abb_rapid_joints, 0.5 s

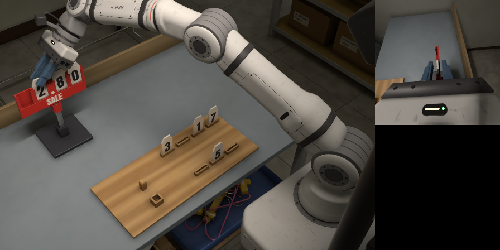R joints -21 55 49 -130 -66 -87, 728 419 1064, -1 74 -67, 100 1 0, 22. Torso joints 495. Base. Camera -251 692 1872, 54 -43 -72, -62 -79 1
MoveAbsJ [-20.8,54.7,49.1,-130.5,-66.1,-87.0], vmax, fine, tool0;
g_MoveTo 21.7;
Set_torso [495.0];
Set_base [0.0,0.0,0.0];

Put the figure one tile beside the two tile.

MoveAbsJ [-18.2,47.7,56.6,-130.2,-67.7,-89.2], vmax, fine, tool0;
